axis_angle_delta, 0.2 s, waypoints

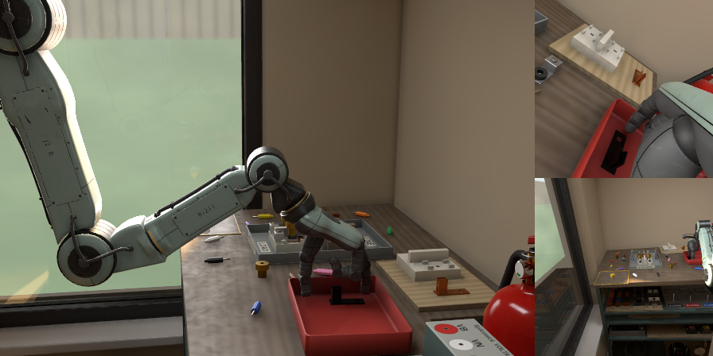R 597 -80 36, 2 0 -100, 98 -18 2, 60, tips 20 2 149, 20 110 150, 8 52 89, -13 48 79. Base. Camera 219 -1144 500, 22 95 -22, 97 -23 0

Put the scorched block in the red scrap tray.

position: 0.0 0.0 0.3; gripper: 6.0; thumb: 0.0 0.0 0.0; middle: 0.0 0.0 0.0; ring: 0.0 0.0 0.0
base: 0.0 0.0 0.0
